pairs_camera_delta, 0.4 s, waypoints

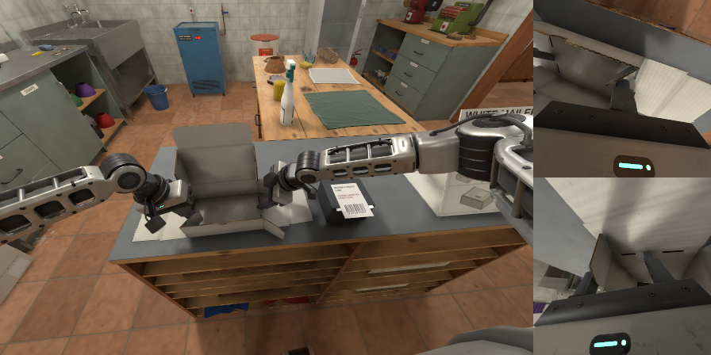R -13 51 612, -54 36 76, -7 88 -46, 73. L -206 101 533, 29 53 80, -94 30 14, 0. Base. Head -10 46. Camera 503, 0 -70 -72

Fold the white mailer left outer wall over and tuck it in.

R: position x=+0 y=+17 z=+14 rotation rx=+0.6 ry=+1.2 rz=-0.7 grip=+2 | L: position x=-61 y=+0 z=+0 rotation rx=+0.1 ry=-2.6 rz=+2.6 grip=+3 | base forward=+0 left=+0 turn_left=+0.0
